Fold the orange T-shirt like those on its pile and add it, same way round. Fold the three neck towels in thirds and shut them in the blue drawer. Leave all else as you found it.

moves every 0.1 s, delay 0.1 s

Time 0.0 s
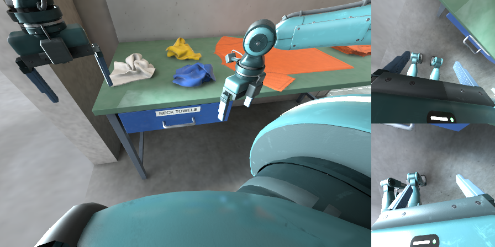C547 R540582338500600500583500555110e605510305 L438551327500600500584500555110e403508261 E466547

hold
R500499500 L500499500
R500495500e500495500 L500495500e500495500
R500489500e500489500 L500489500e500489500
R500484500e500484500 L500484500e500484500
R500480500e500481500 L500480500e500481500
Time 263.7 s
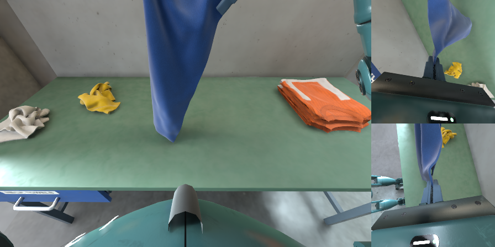C544 R518512352442579522501474596003e586525306 L476487358523585548440551438003e423475279 E500545

R508489516507507486500e492470495 L499508511499483496500
R507488517508507485500e491468493 L499509512499483497500
R507487517508507485500e487472494 L499509512499483497500
R506488517507506486500e483477496 L499510513500483496500
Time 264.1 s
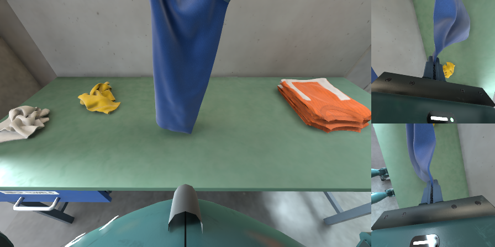C544 R522507359464586536504463593003e582512304 L475491364514584552461553425003e427475280 E500545

R506488518508506486500 L499510514500483496500
R506488518508507486500 L499510513499484497500e509507510
R505489515507506487500 L499509511499486497500
R503491513505505489500 L500509510500488497500
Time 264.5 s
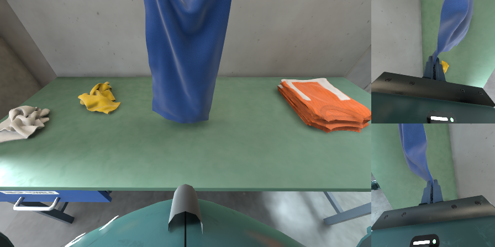C544 R525502367487587547503453588003e573503302 L475495369506585553484553417003e432476283 E500545

R502492510504504492500 L500506507500491498500
R502494507503502495500 L500504505500494499500
R501497504502501497500 L500502502500496499500
hold
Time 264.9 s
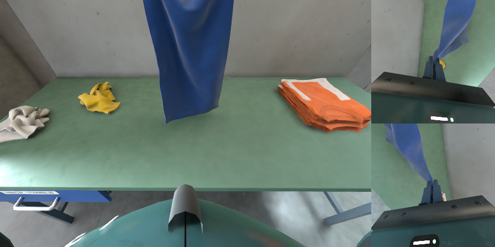C544 R526498372501585552501448585003e566498301 L475498373500585553498553415003e435478285 E500545

R500500499501500500500
R500500499
hold
hold
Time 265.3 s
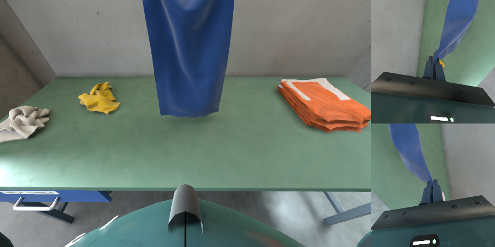C544 R526498372502585553501447585003e567499301 L475498373500585553498553415003e435478285 E500545

hold
hold
hold
hold
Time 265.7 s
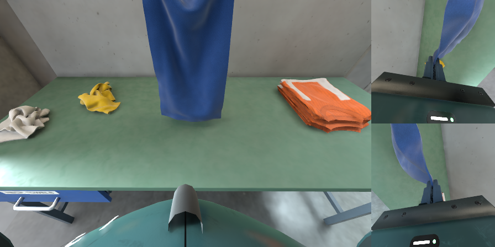C544 R526498372501585553501447585003e567499301 L475498373500585553498553415003e435478285 E500545

hold
hold
hold
hold
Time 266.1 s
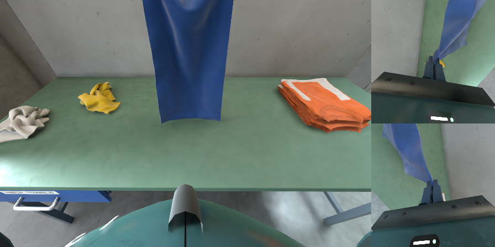C544 R526498372501585553501447585003e567499301 L475498373500585553498553415003e435478285 E500545

hold
hold
hold
hold
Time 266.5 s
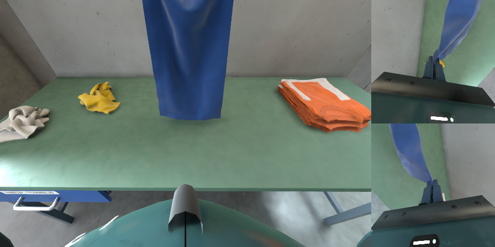C544 R526498372501585553501447585003e567499301 L475498373500585553498553415003e435478285 E500545

hold
hold
hold
hold
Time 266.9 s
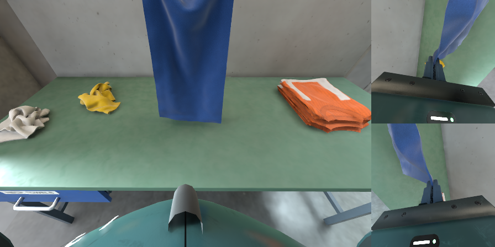C544 R526498372501585553501447585003e567499301 L475498373500585553498553415003e435478285 E500545

hold
hold
hold
hold
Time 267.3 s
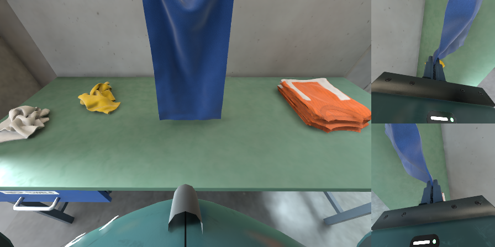C544 R526498372501585553501447585003e567499301 L475498373500585553498553415003e435478285 E500545

hold
hold
hold
hold
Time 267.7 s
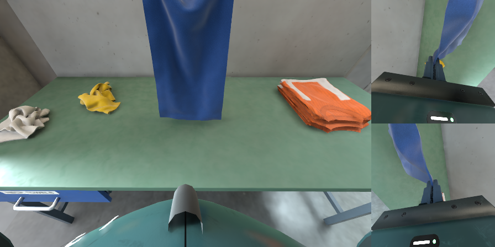C544 R526498372501585553501447585003e567499301 L475498373500585553498553415003e435478285 E500545

hold
hold
hold
hold
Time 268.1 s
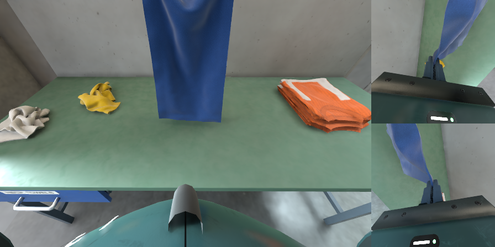C544 R526498372501585553501447585003e567499301 L475498373500585553498553415003e435478285 E500545

hold
hold
hold
hold
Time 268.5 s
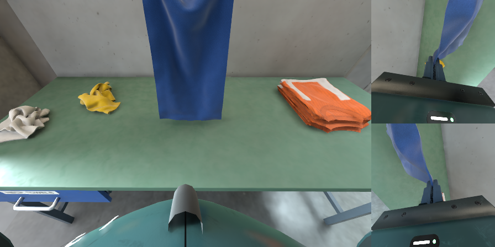C544 R526498372501585553501447585003e567499301 L475498373500585553498553415003e435478285 E500545

hold
hold
hold
hold
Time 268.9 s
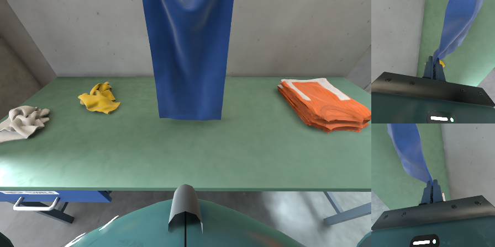C544 R526498372501585553501447585003e567499301 L475498373500585553498553415003e435478285 E500545

hold
hold
hold
hold
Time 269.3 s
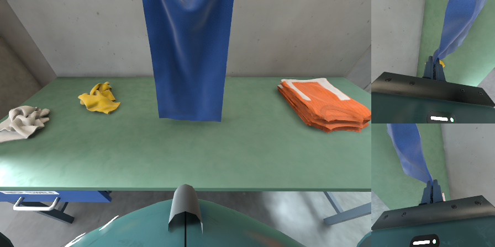C544 R526498372501585553501447585003e567499301 L475498373500585553498553415003e435478285 E500545

hold
hold
hold
hold
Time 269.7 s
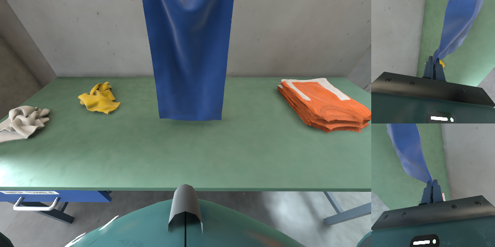C544 R526498372501585553501447585003e567499301 L475498373500585553498553415003e435478285 E500545

hold
B506500500
B520500500
B534499499
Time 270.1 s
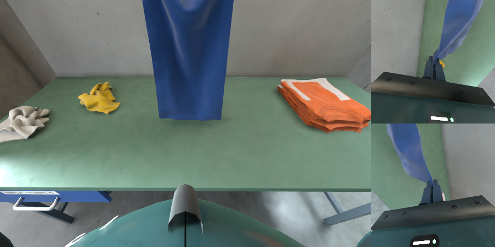C544 R526498372501585553501447585003e567499302 L475498373500584553498553416003e435478286 E500545

B539499499
B533499499
B519500500
hold
